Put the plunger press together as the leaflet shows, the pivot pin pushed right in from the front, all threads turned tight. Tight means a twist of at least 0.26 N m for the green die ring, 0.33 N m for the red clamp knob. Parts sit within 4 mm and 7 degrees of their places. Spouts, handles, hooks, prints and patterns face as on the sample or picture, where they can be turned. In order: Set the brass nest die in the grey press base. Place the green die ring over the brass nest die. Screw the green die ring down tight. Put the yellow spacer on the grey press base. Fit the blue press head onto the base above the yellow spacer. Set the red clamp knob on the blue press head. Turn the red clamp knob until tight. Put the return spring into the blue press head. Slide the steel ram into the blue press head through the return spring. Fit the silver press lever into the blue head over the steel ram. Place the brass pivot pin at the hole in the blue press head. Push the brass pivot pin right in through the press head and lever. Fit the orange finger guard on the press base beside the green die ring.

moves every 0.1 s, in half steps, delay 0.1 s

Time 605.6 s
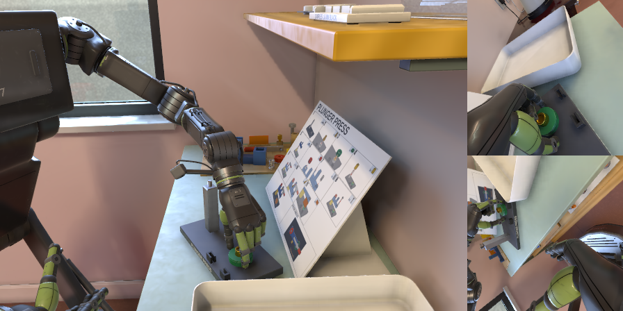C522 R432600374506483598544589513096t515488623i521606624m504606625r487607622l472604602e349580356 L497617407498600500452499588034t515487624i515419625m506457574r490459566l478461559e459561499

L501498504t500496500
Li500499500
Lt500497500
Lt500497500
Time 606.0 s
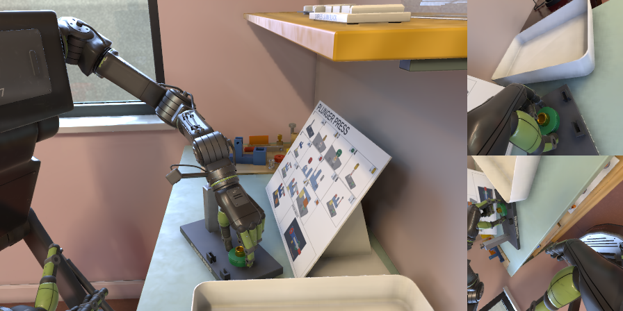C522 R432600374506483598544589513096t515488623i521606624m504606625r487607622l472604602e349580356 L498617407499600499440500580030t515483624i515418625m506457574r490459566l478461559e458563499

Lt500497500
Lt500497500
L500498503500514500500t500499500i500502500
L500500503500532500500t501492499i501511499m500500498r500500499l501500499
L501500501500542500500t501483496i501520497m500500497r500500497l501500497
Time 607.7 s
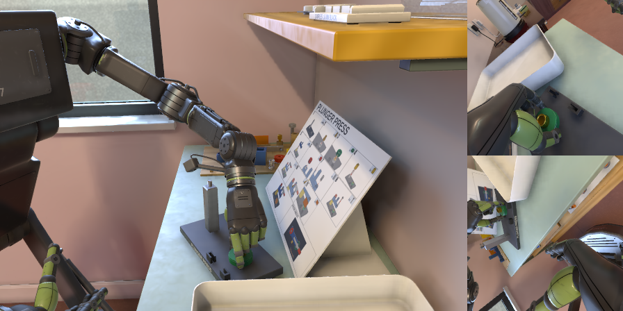C522 R432600374506483598544589513096t515488623i521606624m504606625r487607622l472604602e349580356 L498617407498600500494499600024t523479624i515424625m506456564r490459557l478459551e461558494

hold
Lt486475492r500499499
hold
L510500504500514497500
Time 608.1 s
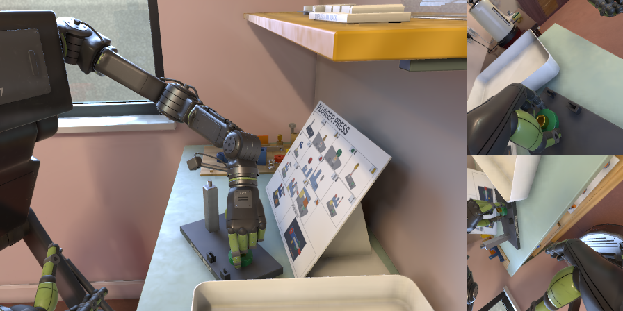C522 R432600374506483598544589513096t515488623i521606624m504606625r487607622l472604602e349580356 L497617407497600500499499600023t523478624i515425625m506455563r490458556l478458551e461557493

L510500504500530497500t485475492i503522495
L511500503499540499500
L511500503499540499500
L513498502499528499500t496477494i501519495
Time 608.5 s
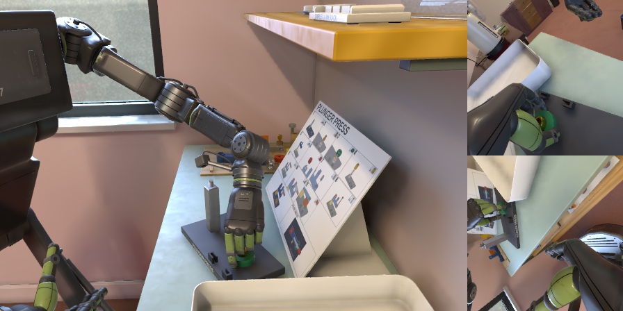C522 R431600374506483598544589513096t515488623i521606624m504606625r487607622l472604602e349580356 L497617407497600501520500598019t522475624i517428625m506455563r490457556l478458551e461556488

hold
hold
Lt498478493i502521494
hold
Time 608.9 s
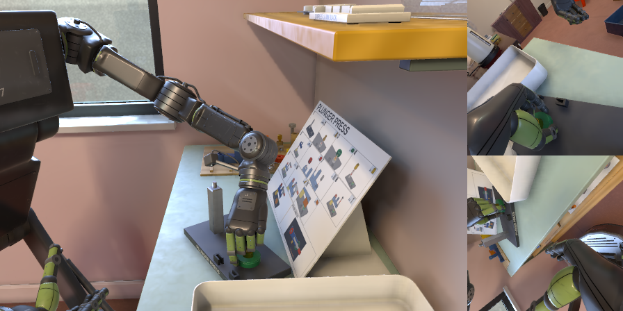C522 R432600374506483598544589513096t515488623i521606624m504606625r487607622l472604602e349580356 L499618407498600500529500596012t521470623i517432624m506455563r490457556l478458551e461554483

L503496503499502499500
L510496502500510497500
L518496499500520497500t496479493i501519494
L524496502499524499500t495487495i501516494
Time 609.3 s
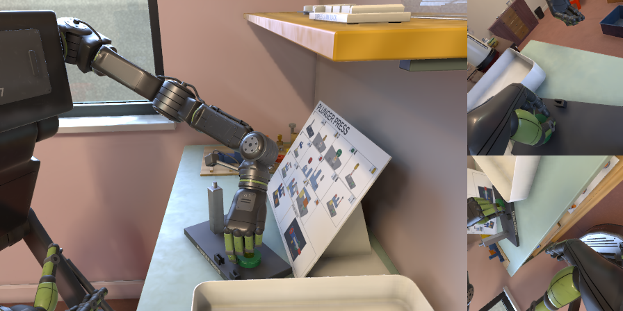C522 R431600374506483598544589513096t515488623i521606624m504606625r487607622l472604602e349580356 L498618407498600501534500594000t523457620i518440623m506455563r490457556l478458551e461554482

L521496502499518499500e482436401
L510494504501510499500t494490496i502515494e481450423
Le489476466
Lt495494498
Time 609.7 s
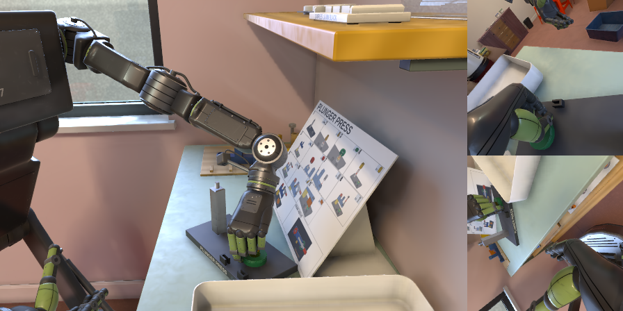C522 R432601374506482598544589513096t515488623i521606624m504606625r487607622l472604602e349580356 L500618406498600500545501589000t523449617i517445622m506455562r490457556l478458551e458544464

Lt495493498i502514495
hold
L504496507t495493497i503515494
Lt495491496i503516493
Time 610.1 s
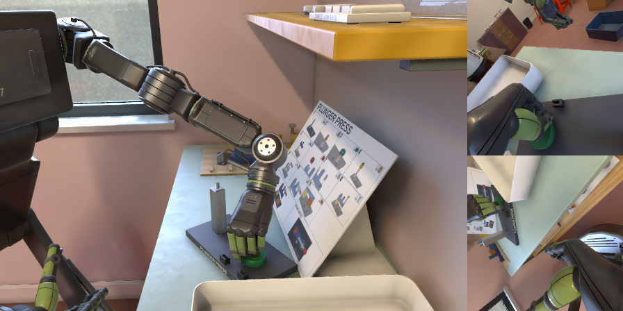C522 R432600374506483598544589513096t515488623i521606624m504606625r487607622l472604602e349580356 L500618406498600500545501589000t523448619i516445623m506455562r490457556l478458551e457543463

hold
L504496507t495491496
L504490504499498499500i503517493e514520540
L494484506499496499500
L490480507499490499500i503517492
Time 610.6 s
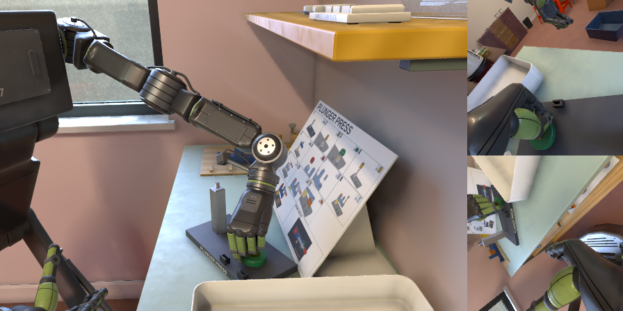C522 R432600374506482598544589513096t515488623i521606624m504606625r487607622l472604602e349580356 L500617406498600500545500589000t523447619i516445623m506455562r490457556l478458551e458545467

L491484508500482500500t495490495
L493486504500476500500t494499499i502510496m500500502r500500501l500500501
L496484501500474500500t491522505i499489501m500500504r500502506l501501503e509506541
L496484501499474501500t490541505i498472502m500501509r500502505l501502507
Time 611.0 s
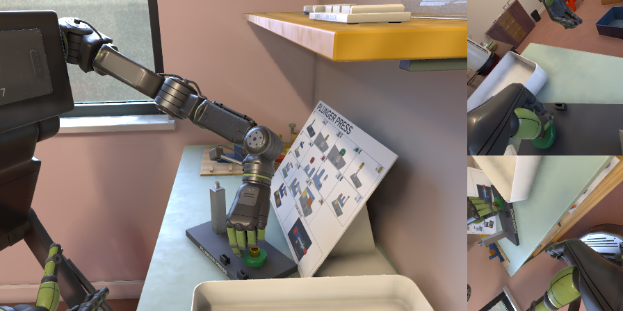C522 R432600375506483598544589513096t515488623i521606624m504606625r487607622l472604602e349580356 L499614407499600500534500594000t525448619i516445623m506456563r490457556l478458551e462552482

L499486501499472501500t491543505i498470502m500501506r500502508l500502505
L497488503499472501500i499479501
L500486503500474500500m500500504r500500504l500500502
L497488503500480500500m500500504
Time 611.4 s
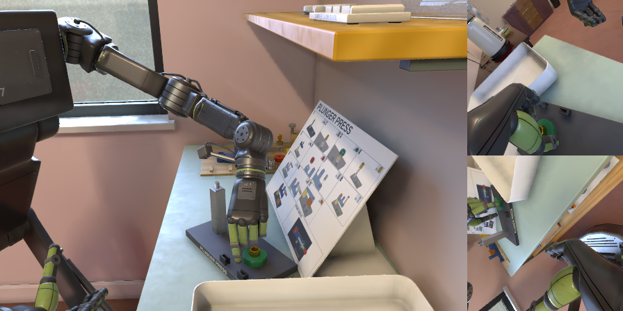C522 R432601374506483598544589513096t515488623i521606624m504606625r487607622l472604602e349580356 L499612406498600500514500599038t515489625i514416626m506457570r490460564l478461557e463553490

L497492503500486500500
L499494501500492500500l500500501
hold
L499498501
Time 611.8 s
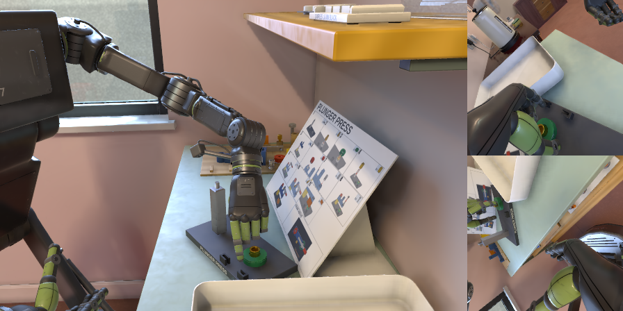C522 R432600374506483598544589513096t515488623i521606624m504606625r487607622l472604602e349580356 L499610406498600500503500600043t515493624i515414626m506457574r490460566l478460558e464553494

Ll501500501
hold
L500496503499496499500
L500496503499488499500
L501498504500480500500
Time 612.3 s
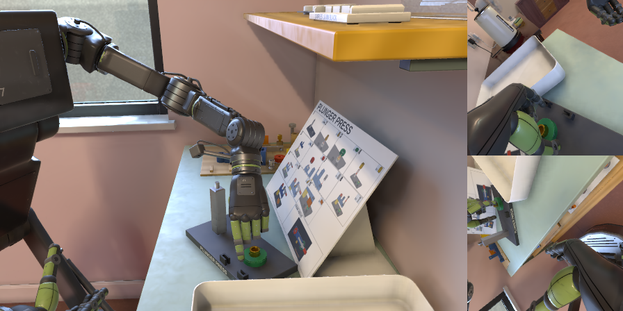C522 R432600374506483598544589513096t515488623i521606624m504606625r487607622l472604602e349580356 L499610406499600500500500600043t515493624i515414626m506457574r490460566l479461559e464553494

L503498503500472500500
L504498501500468500500
L504498501499464501500
L504498501500464500500e501498510
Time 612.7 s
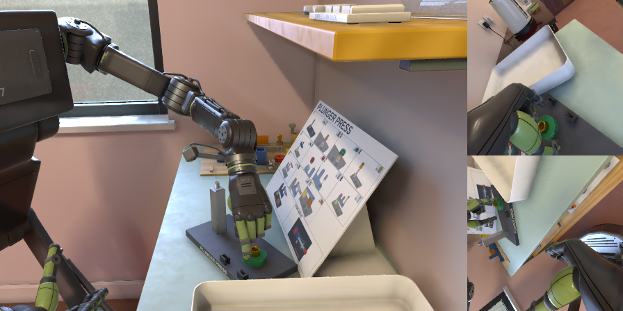C522 R432600374506483598544589513096t515488623i521606624m504606625r487607622l472604602e349580356 L500610406499600500479500598043t515493624i515414626m506457574r490460566l479461559e463554497

L506498503500464500500
L506498503500462500500
L503498503500462500500
L503498503500464500500
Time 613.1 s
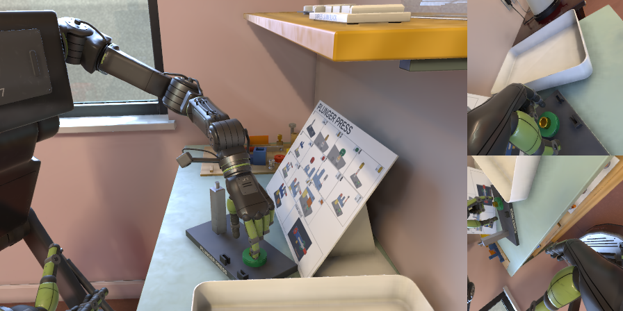C522 R432600374506483598544589513096t515488623i521606624m504606625r487607622l472604602e349580356 L502610407499600500453499588043t515493624i515414626m506457574r490460566l479461559e463554499

L504498501500464500500
L504498501500464500500
L504498501499462499500
L504498501499462499500
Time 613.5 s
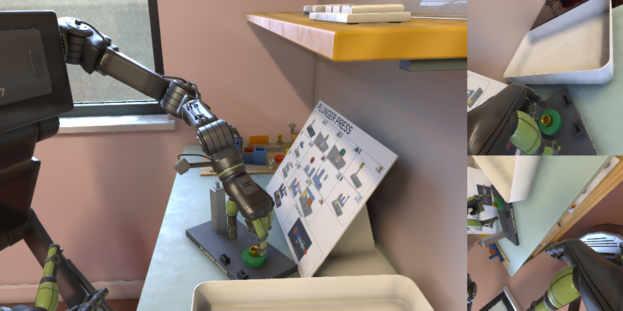C522 R432600374506483598544589513096t515488623i521606624m504606625r487607622l472604602e349580356 L503610407499600500431499572043t515493624i515414626m506457574r490460566l479461559e462556498

L504498501500464500500e497502480
L506496503500464500500
L506496503500464500500
L503500503500464500500
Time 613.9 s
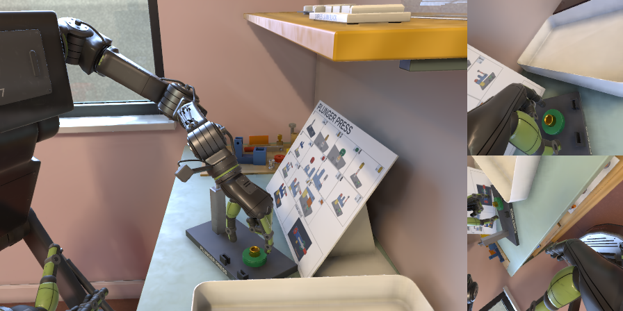C522 R432600374506483598544589513096t515488623i521606624m504606625r487607622l472604602e349580356 L504610407499600499413500550043t515493624i515414626m506457574r490460566l479461559e461557494

L504500501500464500500
L504498501500464500500
L504498501500464500500
L504506504500466500500
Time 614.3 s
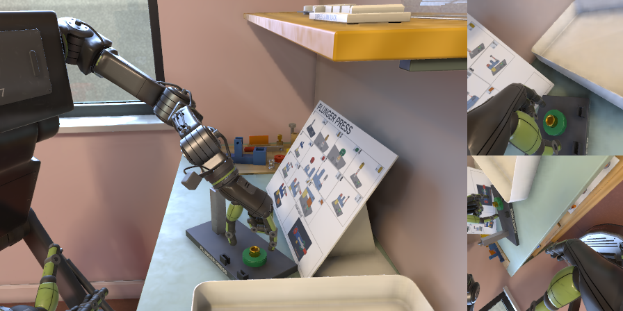C522 R432600374506483598544589513096t515488623i521606624m504606625r487607622l472604602e349580356 L505611407499600499403499525043t515493624i515414626m506457574r490460566l479461559e459559489

L503516503500472500500
L501526501500484500500
L500530503501494499500
L499522504
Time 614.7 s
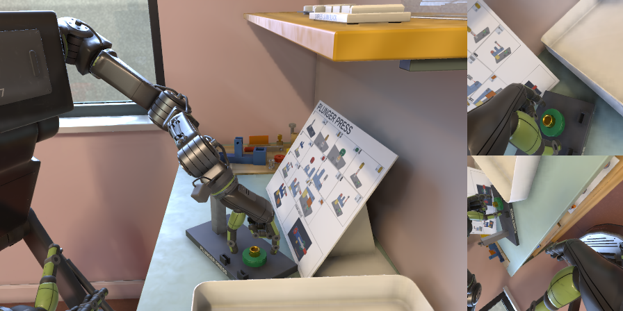C522 R432600374506483598544589513096t515488623i521606624m504606625r487607622l472604602e349580356 L506615407499600499400499508043t515493624i515414626m506457574r490460566l479461559e457560483

L500506503500500500500
hold
L499496501
Lt500497500i500502500
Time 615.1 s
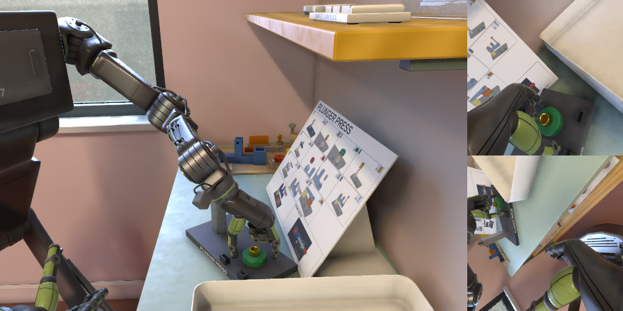C522 R432600374506483598544589513096t515488623i521606624m504606625r487607622l472604602e349580356 L506617407499600500400499507043t515493624i515414626m506457574r490460566l479461559e456561482

Lt500495500i500504500
hold
Lt500496500i500504500
Lt500497500i500504500
Lt500497500i500505500
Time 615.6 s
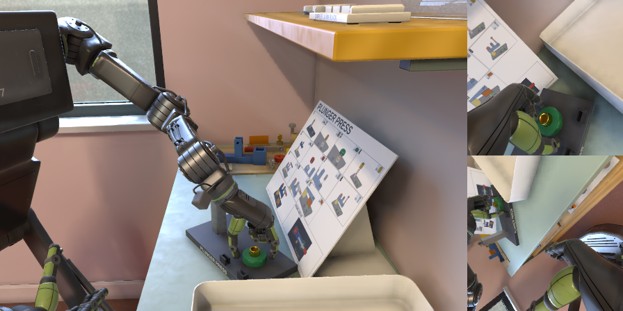C522 R432600374506483598544589513096t515488623i521606624m504606625r487607622l472604602e349580356 L506617407499600500400499507036t515488624i515418626m506457574r490460566l479461559e456561482

Lt500497500i500505500
Lt500496500i500501500
Lt500496500
Lt500496500
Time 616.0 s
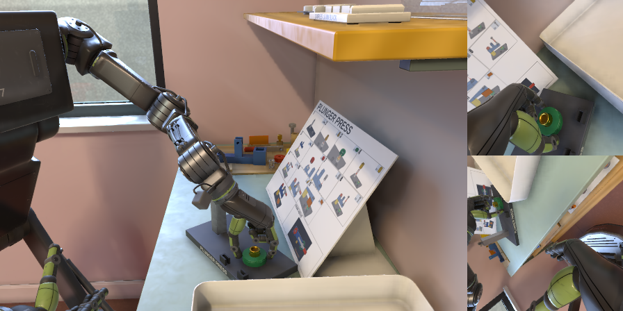C522 R432600374506483598544589513096t515488623i521606624m504606625r487607622l472604602e349580356 L506617407499600500400499507030t515484624i515421626m506457574r490460566l479461559e456561482

Lt501493499i501510499
Lt501483497i502521496m500500497r500500497l500500498
Lt502473493i504531492
Lt502473493m500500497r500500497l501500497
Lt502471493i504530492m500500497r500500497
Lm500500497r500500497l501500498
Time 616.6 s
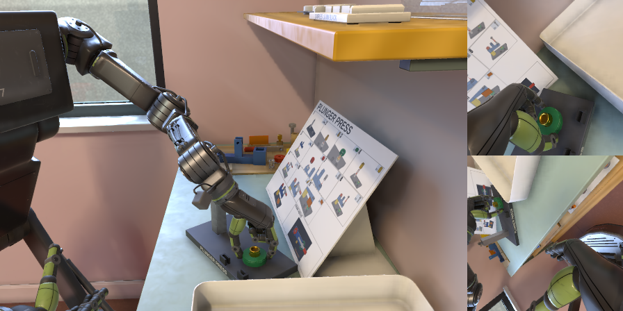C522 R432600374506483598544589513096t515488623i521606624m504606625r487607622l472604602e349580356 L506617407499600500400499507027t515482624i515424625m506457571r490460563l479460557e456561482

Lm500500497r500500497l500500498
hold
L494498503500502500500m500500497r500499497l500500498
L489498503500504500500
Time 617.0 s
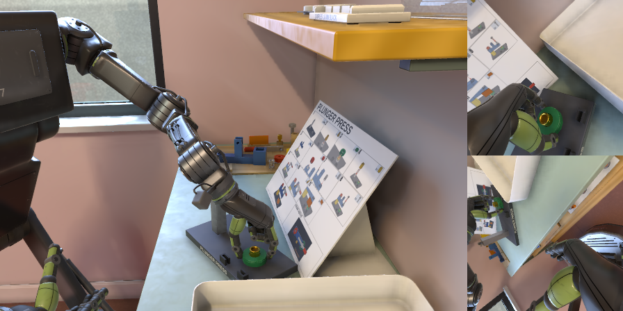C522 R432600374506483598544589513096t515488623i521606624m504606625r487607622l472604602e349580356 L506617407499600500400499507027t515482624i515424625m506457567r490460560l479460555e456561482

L482498504500504500500m500500497r500499498l500499498
L473498504500506500500
L469498505499508501500t502477493m500499498r499499498l500499498e501502516
L466498505500508503500t501480494i504535491e503502514
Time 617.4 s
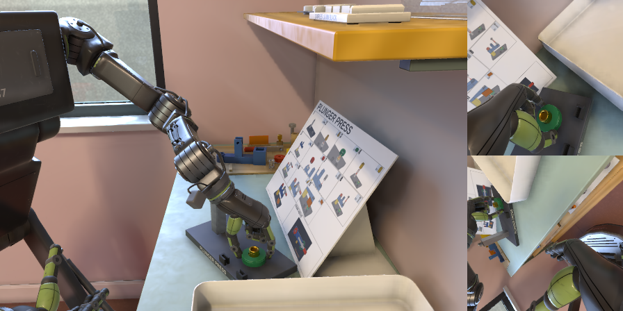C522 R432601374506483598544589513096t515488623i521606624m504606625r487607622l472604602e349580356 L504617407500600500401500511024t516477624i515419626m506456564r490459557l479459552e456562484

L467498507501506501500e500504511
L467498507500506500500m500499499r500498499l500499499
L470498507499506501500
L473498507500506503500
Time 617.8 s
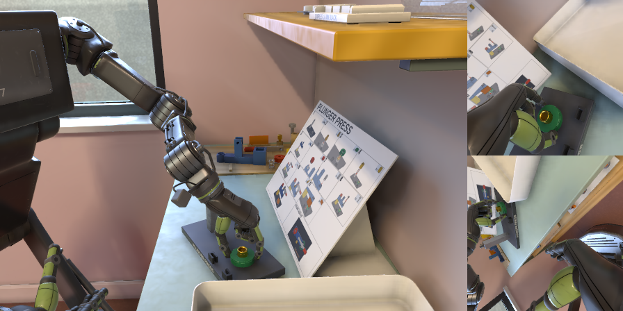C522 R432600374506483598544589513096t515488623i521606624m504606625r487607622l472604602e348580356 L498617408500600499401500516026t516478624i517419626m506455563r490457556l478459551e456563487

L474498508501506501500
L476498507
hold
L489498505500502503500
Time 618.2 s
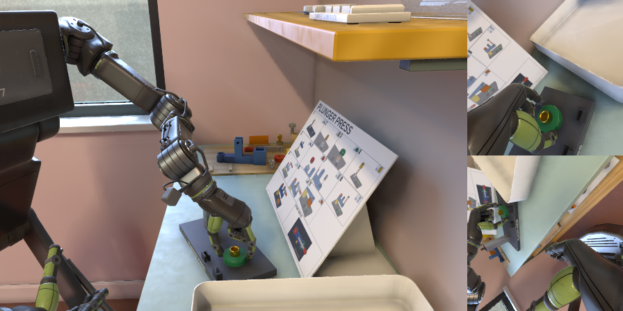C522 R432601374506483598544589513096t515488623i521606624m504606625r487607622l472604602e349580356 L495617408500600500402500519026t515478624i517419626m506455562r490457555l478458551e456564490

hold
Lt503479494
Lt503476493i502539488
L491498503500502500500t504469489i504545483
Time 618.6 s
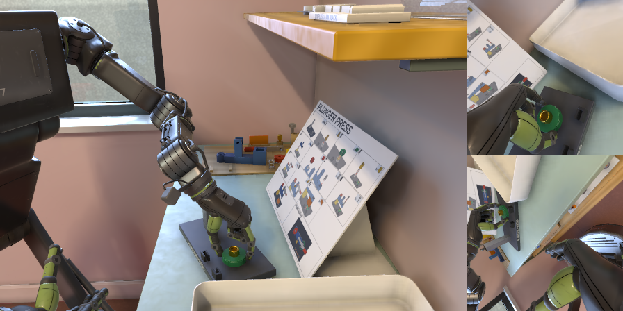C522 R432601374506483598544589513096t515488623i521606624m504606625r487607622l472604602e349580356 L495617408499600499402500520026t515478624i517419626m506455562r490457555l478458551e456564490

L494498503501508501500t504468488i505546483
L497498506501512501500t505467488i507543485
L499496501500514500500i506543485
L500496497499516501500
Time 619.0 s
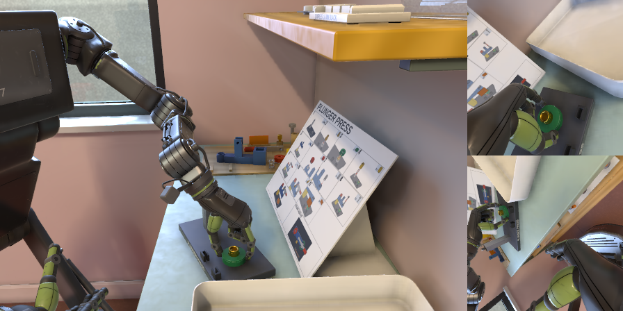C522 R432600374506483598544589513096t515488623i521606624m504606625r487607622l472604602e349580356 L495617409499600500403499526026t518478624i517421626m506455562r490457555l478458551e456564491

L501498496499518501500t500467488i504544484
L503496497500516500500
L503496497500514500500t499465487
L501496499499510499500
